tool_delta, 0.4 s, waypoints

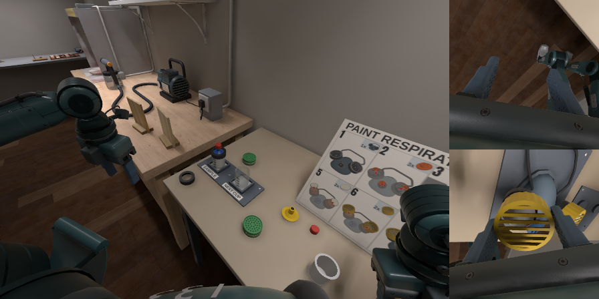R 314 387 53, 25 92 -29, 92 -32 -22, 70. L -266 332 312, 0 100 1, 94 0 -35, 66. Base. Head 23 38. Camera 1349, 0 62 78, 100 0 0

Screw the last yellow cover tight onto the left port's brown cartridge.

R499492503500500493498 L500500500 B500500500
